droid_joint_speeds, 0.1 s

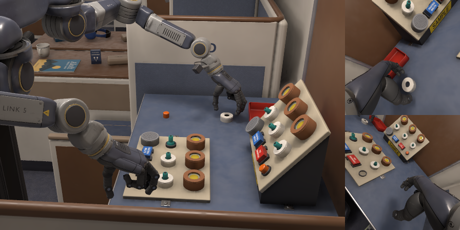R joints 94 103 -110 136 63 -34 35, 341 -250 132, 0 0 -100, 94 34 0, 68, tips 15 5 124, 24 88 126, 6 88 126, -10 40 66, -22 39 59. L joints 59 86 -112 70 104 -32 -16, 588 352 43, 0 1 -100, -94 35 1, 64, tips 15 -7 125, 24 -86 126, 6 -86 126, -10 -41 66, -22 -39 59. Torso joints 620. Base. Camera 490 -989 699, -6 89 -46, 100 7 0

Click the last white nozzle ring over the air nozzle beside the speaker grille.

[0.01, -0.02, -0.02, 0.00, -0.03, 0.00, 0.00, 0.29, 0.000, 0.000, 0.000, 0.000, 0.000, 0.000, 0.000, 0.000, 0.000, 0.000, 0.000, 0.000, 0.000, 0.000, 0.000, -0.06, -0.06, -0.17, -0.10, 0.13, 0.17, -0.11, 0.52, 0.000, -0.041, 0.000, 0.000, 0.051, 0.000, 0.000, 0.050, 0.000, 0.000, 0.000, 0.000, 0.000, 0.000, 0.000, 0.004, 0.000, 0.000, 0.00]
